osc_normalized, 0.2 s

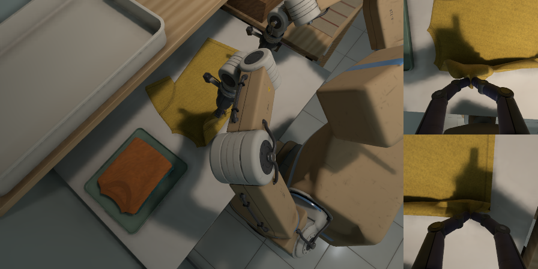R 430 -179 50, 15 2 -99, 12 -99 -1, 0, tips 0 -9 144, 0 7 144. L 396 88 116, 13 1 -99, 8 -100 0, 0, tips 0 8 143, 0 -7 144. Base. Camera 194 380 826, 27 -24 -93, -78 -63 -6

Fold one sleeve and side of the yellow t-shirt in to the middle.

[-0.031, -0.001, 0.008, -0.006, -0.012, 0.000, 0.99, 0.000, 0.000, 0.000, 0.000, 0.000, 0.000, -0.082, -0.016, 0.008, -0.019, -0.010, 0.093, 1.00, 0.000, 0.000, 0.000, 0.000, 0.000, 0.000, 0.000, 0.000, 0.000]
